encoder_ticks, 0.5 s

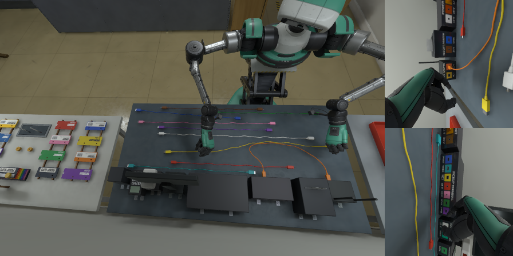R joints 115 74 -110 95 51 -38 -6, 654 -452 89, 39 -59 -70, 82 57 -2, 14, tips 15 27 124, 15 67 126, 7 44 74, -10 40 66, -21 39 59. L joints 119 48 -113 114 38 -70 36, 611 209 92, 35 61 -72, -87 50 0, 14, tips 15 -26 124, 15 -68 126, 7 -44 74, -10 -40 66, -21 -39 59. Torso joints 166. Base. Camera 906 -398 939, -41 -11 -91, -7 99 -8
3352,2885,802,3131,2624,1617,1976,14,15,27,124,15,67,126,7,44,74,-10,40,66,-21,39,59,3400,2596,759,3340,2475,1251,2454,14,15,-26,124,15,-68,126,7,-44,74,-10,-40,66,-21,-39,59,166,0,0,2048

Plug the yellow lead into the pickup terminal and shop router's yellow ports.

3310,2888,823,2997,2578,1578,2074,14,15,27,124,15,67,125,6,44,73,-10,40,66,-21,39,59,3359,2516,781,3301,2511,1024,2628,14,15,-27,124,15,-67,126,7,-44,74,-10,-40,66,-21,-39,59,166,0,0,2048
